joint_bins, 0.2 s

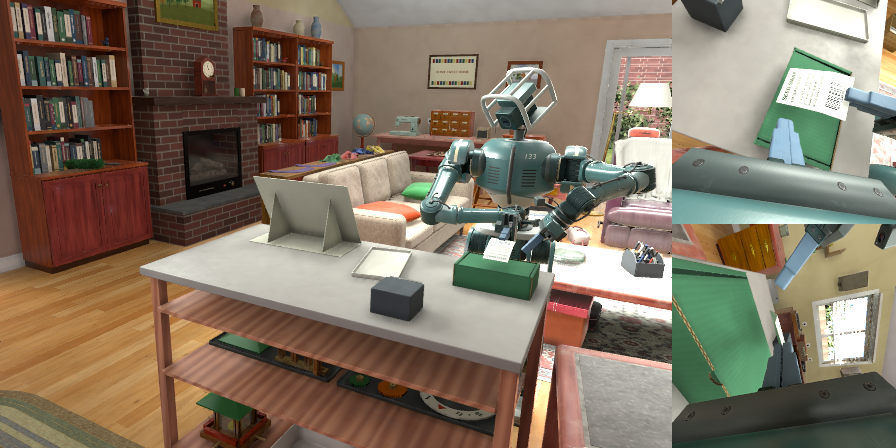R joints 59 7 -92 108 -22 -104 -2, 483 41 146, 99 -5 -16, 16 1 99, 0. L joints 96 39 -104 75 130 -59 -58, 571 125 151, 7 -61 -79, -99 -13 1, 0. Torso joints 355. Base. Camera 2139 258 608, -86 -43 -26, -45 89 2

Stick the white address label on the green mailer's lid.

124 127 124 121 124 132 133 0 120 125 132 132 127 140 129 0 128 128 128 128
